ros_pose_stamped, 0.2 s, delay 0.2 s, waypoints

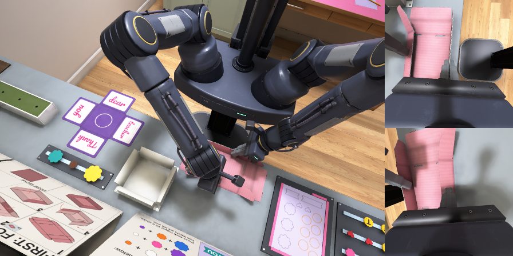R 424 60 26, -20 29 -94, 98 0 -20, 0. L 303 88 27, 11 -50 -86, -99 0 -12, 1. Base. Camera 694 9 745, -50 -12 -86, -36 93 9
right_pose: {position: {x: 0.4244, y: 0.0600, z: 0.0264}, orientation: {x: -0.705, y: -0.686, z: -0.031, w: 0.174}}
right_gripper: {position: 0.0000}
left_pose: {position: {x: 0.3029, y: 0.0881, z: 0.0265}, orientation: {x: 0.670, y: -0.693, z: 0.225, w: 0.141}}
left_gripper: {position: 0.0010}
base: {forward: 0.0000, left: 0.0000, turn_left: 0.000}

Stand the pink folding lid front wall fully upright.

right_pose: {position: {x: 0.4552, y: 0.0454, z: 0.0335}, orientation: {x: -0.748, y: -0.644, z: -0.041, w: 0.151}}
left_pose: {position: {x: 0.3029, y: 0.0881, z: 0.0260}, orientation: {x: 0.672, y: -0.691, z: 0.226, w: 0.140}}
left_gripper: {position: 0.0000}
base: {forward: 0.0001, left: 0.0000, turn_left: 0.000}
